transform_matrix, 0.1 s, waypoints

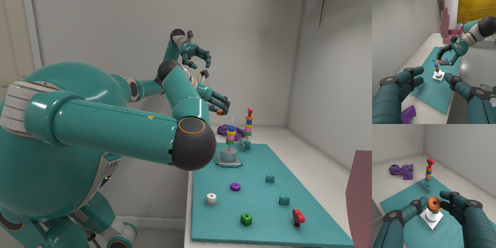R 477 116 213, 66 53 -54, 72 -65 23, 22, tips 0 -20 145, 12 19 146, -12 19 147. L 396 279 364, 51 -68 -52, -86 -46 -23, 40, tips 0 29 146, 12 -28 147, -12 -28 147. Base. Camera 441 -626 362, -11 96 -27, 99 12 2
right matrix: 0.227 0.720 0.656 0.477 0.539 -0.654 0.531 0.116 0.811 0.234 -0.536 0.213; gripper: 0.022; thumb: 0.000 -0.020 0.145; index: 0.012 0.019 0.146; middle: -0.012 0.019 0.147
left matrix: 0.085 -0.857 0.508 0.396 -0.565 -0.461 -0.684 0.279 0.821 -0.229 -0.524 0.364; gripper: 0.040; thumb: 0.000 0.029 0.146; index: 0.012 -0.028 0.147; middle: -0.012 -0.028 0.147
base: 0.000 0.000 0.000

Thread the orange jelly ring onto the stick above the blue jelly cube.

right matrix: 0.256 0.685 0.682 0.485 0.527 -0.691 0.496 0.097 0.811 0.233 -0.537 0.211; gripper: 0.021; thumb: 0.000 -0.019 0.145; index: 0.012 0.020 0.146; middle: -0.012 0.016 0.146
left matrix: 0.086 -0.857 0.508 0.397 -0.566 -0.461 -0.683 0.279 0.820 -0.229 -0.525 0.365; thumb: 0.000 0.029 0.145
